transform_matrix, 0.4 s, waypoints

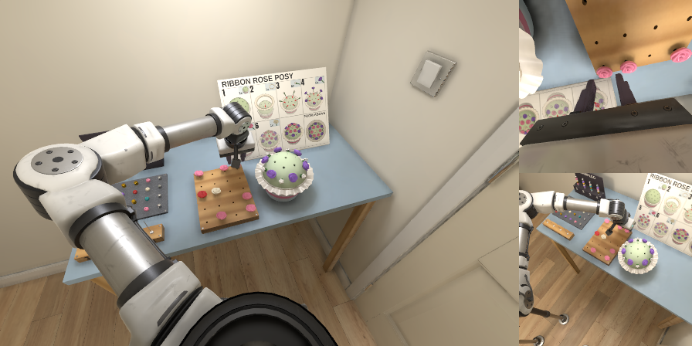R 815 76 853, 33 9 -94, -28 96 0, 36. Base. Camera 250 -1 1376, 69 -1 -72, -1 -100 0
matrix: -0.901 -0.281 0.329 0.815 -0.265 0.960 0.093 0.076 -0.342 -0.004 -0.940 0.853; gripper: 0.036
base: 0.000 0.000 0.000

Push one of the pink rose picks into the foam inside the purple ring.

matrix: -0.902 -0.281 0.328 0.815 -0.264 0.960 0.097 0.075 -0.342 0.001 -0.940 0.827
